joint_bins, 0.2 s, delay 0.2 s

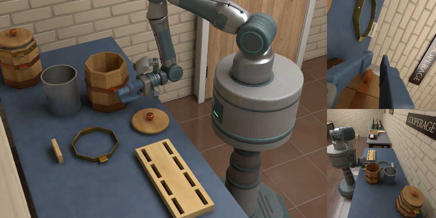R joints 35 68 126 -57 -93 74, 539 -101 133, 92 38 -8, 4 10 99, 23. Torso joints 266. Base. Camera 594 1375 1247, -12 -77 -63, -99 16 -1

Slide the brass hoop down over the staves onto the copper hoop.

105 107 135 159 170 118 64 128 128 128 128
